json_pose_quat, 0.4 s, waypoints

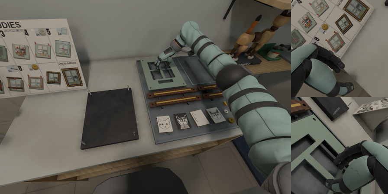R 641 -222 50, 0 0 -100, 0 100 0, 30, tips 13 18 104, 20 60 105, 6 61 105. L 440 447 122, 0 0 -100, -97 25 0, 30, tips 12 -18 104, 17 -61 105, 4 -61 105. Base. Head -12 42. Camera 173 -16 450, 58 -15 -80, -20 -98 4
{"right": {"position": [0.641, -0.222, 0.050], "rotation": [0.001, 0.001, -1.000, 0.001], "gripper": 0.030, "thumb": [0.013, 0.018, 0.104], "index": [0.020, 0.060, 0.105], "middle": [0.006, 0.061, 0.105]}, "left": {"position": [0.440, 0.447, 0.122], "rotation": [0.000, 0.614, -0.789, -0.001], "gripper": 0.030, "thumb": [0.012, -0.018, 0.104], "index": [0.017, -0.061, 0.105], "middle": [0.004, -0.061, 0.105]}, "base": [0.000, 0.000, 0.000], "head": [-0.201, 0.742]}

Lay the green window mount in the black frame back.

{"right": {"position": [0.641, -0.222, 0.030], "rotation": [0.003, -0.003, -1.000, 0.000], "index": [0.020, 0.061, 0.105]}, "left": {"position": [0.439, 0.447, 0.122], "rotation": [0.000, 0.611, -0.791, 0.001], "gripper": 0.031, "index": [0.017, -0.060, 0.105]}}
